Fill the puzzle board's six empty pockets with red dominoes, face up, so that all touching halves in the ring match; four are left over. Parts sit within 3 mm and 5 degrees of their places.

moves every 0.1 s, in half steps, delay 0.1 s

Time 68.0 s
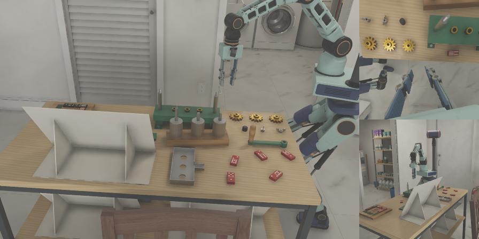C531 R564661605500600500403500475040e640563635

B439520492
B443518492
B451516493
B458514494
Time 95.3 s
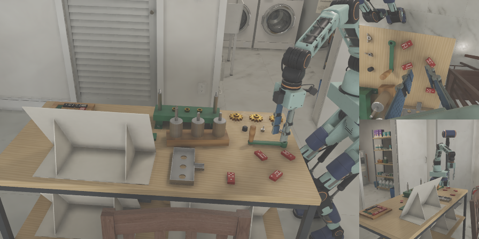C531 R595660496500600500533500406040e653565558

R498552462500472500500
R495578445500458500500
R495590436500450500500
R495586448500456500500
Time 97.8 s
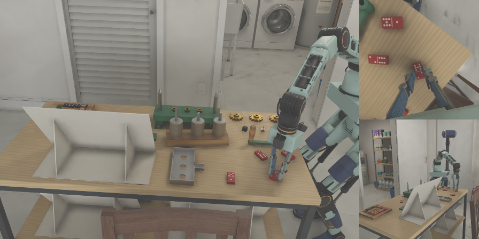C531 R593693480500600500571500429026e643589544

hold
hold
R501476501500498500500
R503448503500492500500
R510422513500478500500
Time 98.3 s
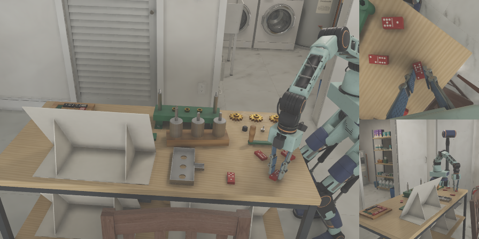C531 R594692481500600500571500430026e644588545

R517410522500466500500
R525404532500460500500
R527408535501460499500
R525424532501466499500
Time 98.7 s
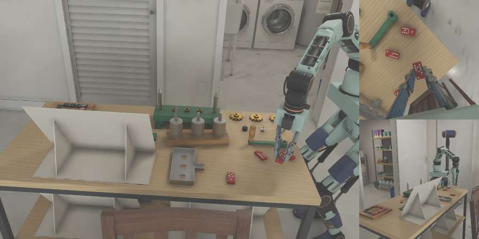C531 R597673485499600499585500447026e648575552

R519446527501476499500
R512472514501488499500
hold
hold
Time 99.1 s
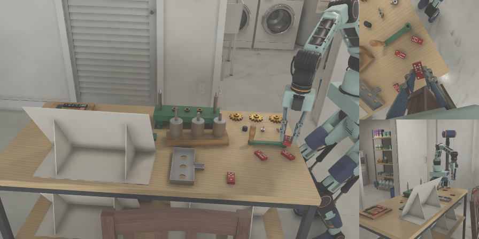C531 R601660490500600499593500464026e652566559

hold
hold
B499497497
B498492491
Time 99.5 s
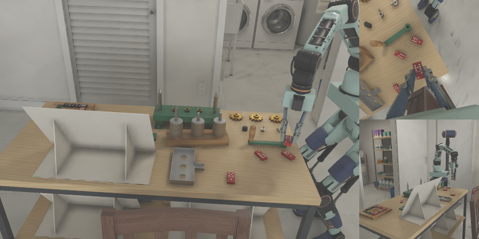C531 R601661490500600500593500464026e652566558

B497485485
B496480480
B494476475
B493472470
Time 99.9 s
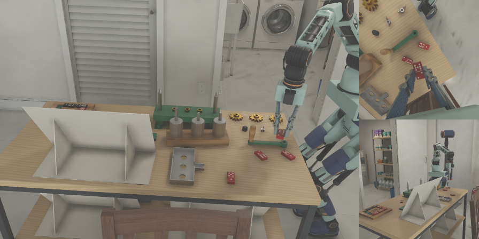C531 R597661503500600500591500459026e651566567

B492468466
B492466464
B491465463
B491465463
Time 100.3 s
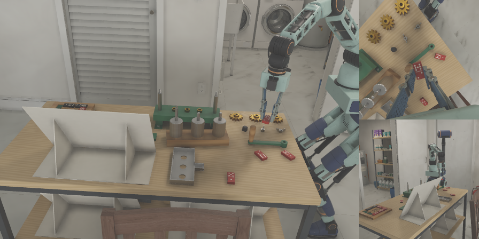C531 R590661531500600500587500450026e651566587

B491466464
B492467465
B492470467
B493473471
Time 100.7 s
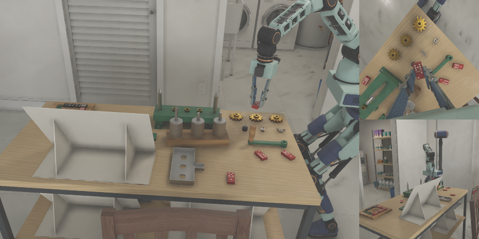C531 R587660560500600500581500441026e653566610

B494477475
B496482481
B497487486
B499493492
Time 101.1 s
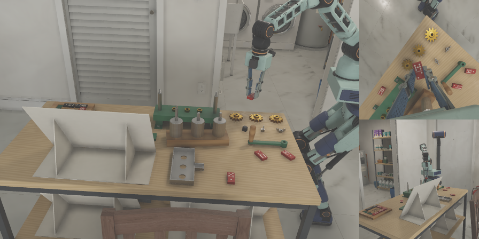C531 R586660578500600499576500436026e656566625

B502497497
B509498500
B520495500
B532491500
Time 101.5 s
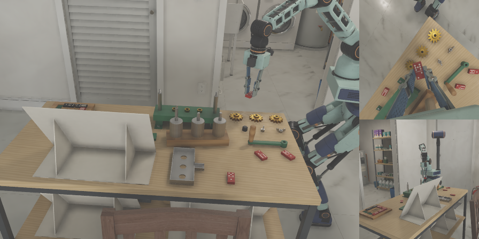C531 R584660581500600500576500435026e655566629

B542488499
B550486499
B556485499
B560483499
